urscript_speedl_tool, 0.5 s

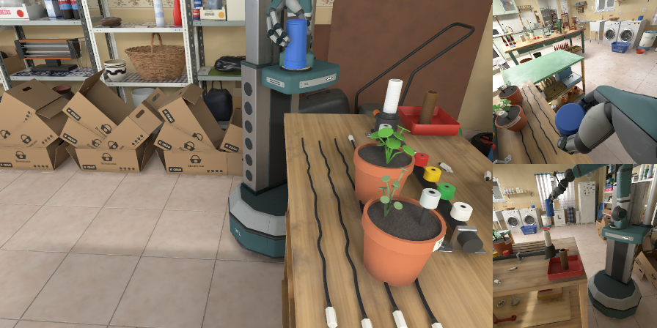R 122 137 889, 46 72 -53, -87 24 -43, 49, tips 15 14 125, 21 75 126, 4 79 125. Base. Camera 1249, -1 50 87, 100 1 0

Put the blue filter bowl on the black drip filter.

speedl(in_tool([0.047, -0.202, 0.118, 0.30, -0.11, -0.31]), a=5)
rq_move(165)
set_thumb([0.000, 0.000, 0.000])
set_index([0.000, 0.000, 0.000])
set_middle([0.000, 0.000, 0.000])
set_base([0.000, 0.000, 0.000])
